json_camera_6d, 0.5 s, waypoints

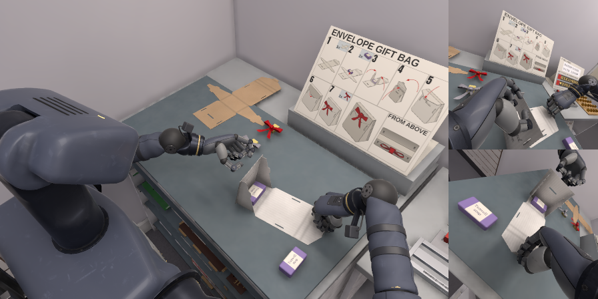R 279 216 907, 14 71 68, -80 -33 51, 0, tips 16 41 123, 20 52 125, 4 53 124, -12 50 122, -28 52 109. L 67 37 931, 72 68 -12, -66 62 -42, 14, tips 17 -26 106, 18 -67 107, 7 -44 74, -10 -40 66, -22 -39 59. Base. Camera 1652, -7 -69 -72
{"right": {"position": [0.279, 0.216, 0.907], "rotation": [-0.589, 0.617, -0.522, -0.795, -0.328, 0.509], "gripper": 0.000, "thumb": [0.016, 0.041, 0.123], "index": [0.020, 0.052, 0.125], "middle": [0.004, 0.053, 0.124], "ring": [-0.012, 0.050, 0.122], "little": [-0.028, 0.052, 0.109]}, "left": {"position": [0.067, 0.037, 0.931], "rotation": [0.212, -0.382, -0.899, -0.658, 0.624, -0.421], "gripper": 0.014, "thumb": [0.017, -0.026, 0.106], "index": [0.018, -0.067, 0.107], "middle": [0.007, -0.044, 0.074], "ring": [-0.010, -0.040, 0.066], "little": [-0.022, -0.039, 0.059]}, "base": [0.000, 0.000, 0.000]}

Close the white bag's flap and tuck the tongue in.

{"right": {"position": [0.266, 0.172, 0.870], "rotation": [-0.589, 0.618, -0.521, -0.796, -0.328, 0.510], "gripper": 0.000, "thumb": [0.018, 0.057, 0.116], "index": [0.020, 0.040, 0.119], "middle": [0.005, 0.049, 0.123], "ring": [-0.012, 0.049, 0.122], "little": [-0.028, 0.050, 0.109]}, "left": {"position": [0.079, 0.064, 0.949], "rotation": [0.229, -0.491, -0.840, -0.587, 0.619, -0.522], "gripper": 0.014, "thumb": [0.017, -0.026, 0.106], "index": [0.018, -0.067, 0.107], "middle": [0.007, -0.043, 0.073], "ring": [-0.010, -0.040, 0.066], "little": [-0.021, -0.039, 0.059]}, "base": [0.000, 0.000, 0.000]}
